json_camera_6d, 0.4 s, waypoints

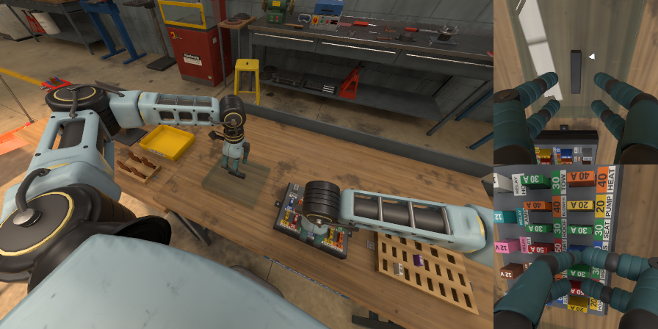R 208 182 510, 28 49 83, -39 84 -37, 0, tips 1 0 132, 19 13 106, -19 12 106, -19 -12 105. L -37 0 598, 0 61 79, 42 -72 55, 38, tips 19 27 131, 19 -27 131, -19 -27 131, -19 27 131. Base. Camera 587, 0 -61 -79
{"right": {"position": [0.208, 0.182, 0.510], "rotation": [0.880, 0.217, -0.422, -0.386, 0.844, -0.372], "gripper": 0.000, "thumb": [0.001, 0.000, 0.132], "index": [0.019, 0.013, 0.106], "middle": [-0.019, 0.012, 0.106], "ring": [-0.019, -0.012, 0.105]}, "left": {"position": [-0.037, 0.000, 0.598], "rotation": [-0.909, -0.329, 0.257, 0.417, -0.723, 0.551], "gripper": 0.038, "thumb": [0.019, 0.027, 0.131], "index": [0.019, -0.027, 0.131], "middle": [-0.019, -0.027, 0.131], "ring": [-0.019, 0.027, 0.131]}, "base": [0.000, 0.000, 0.000]}

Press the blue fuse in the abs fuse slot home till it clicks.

{"right": {"position": [0.208, 0.187, 0.513], "rotation": [0.882, 0.218, -0.418, -0.387, 0.843, -0.375], "gripper": 0.000, "thumb": [0.001, 0.001, 0.132], "index": [0.019, 0.013, 0.106], "middle": [-0.019, 0.012, 0.106], "ring": [-0.019, -0.013, 0.105]}, "left": {"position": [-0.035, 0.000, 0.598], "rotation": [-0.909, -0.330, 0.255, 0.417, -0.722, 0.552], "gripper": 0.038, "thumb": [0.019, 0.027, 0.130], "index": [0.019, -0.027, 0.131], "middle": [-0.019, -0.027, 0.131], "ring": [-0.019, 0.027, 0.131]}, "base": [0.000, 0.000, 0.000]}
